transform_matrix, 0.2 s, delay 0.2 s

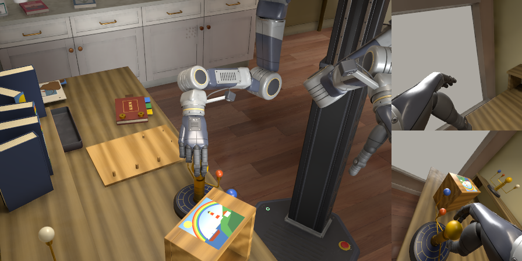R 497 -187 154, 9 8 -99, 79 60 12, 50, tips 15 14 124, 23 79 125, 6 80 126, -10 40 64, -21 39 59. L 582 242 389, 52 -5 -85, -58 -76 -31, 96, tips 15 12 123, 21 -106 124, 4 -106 125, -13 -107 122, -28 -104 102. Base. Camera 1170 270 847, -67 -47 -58, -58 82 1
right matrix: -0.602 0.793 0.092 0.497 0.798 0.598 0.077 -0.187 0.006 0.120 -0.993 0.154; gripper: 0.050; thumb: 0.015 0.014 0.124; index: 0.023 0.079 0.125; middle: 0.006 0.080 0.126; ring: -0.010 0.040 0.064; little: -0.021 0.039 0.059
left matrix: 0.630 -0.575 0.522 0.582 -0.653 -0.756 -0.046 0.242 0.421 -0.312 -0.852 0.389; gripper: 0.096; thumb: 0.015 0.012 0.123; index: 0.021 -0.106 0.124; middle: 0.004 -0.106 0.125; ring: -0.013 -0.107 0.122; little: -0.028 -0.104 0.102
base: 0.000 0.000 0.000

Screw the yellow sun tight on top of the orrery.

right matrix: -0.998 0.064 0.002 0.497 0.063 0.990 0.128 -0.186 0.006 0.128 -0.992 0.154; gripper: 0.041; thumb: 0.015 0.019 0.124; index: 0.023 0.074 0.125; middle: 0.006 0.075 0.126; ring: -0.010 0.040 0.066
left matrix: 0.630 -0.576 0.522 0.582 -0.653 -0.756 -0.046 0.242 0.421 -0.312 -0.852 0.388
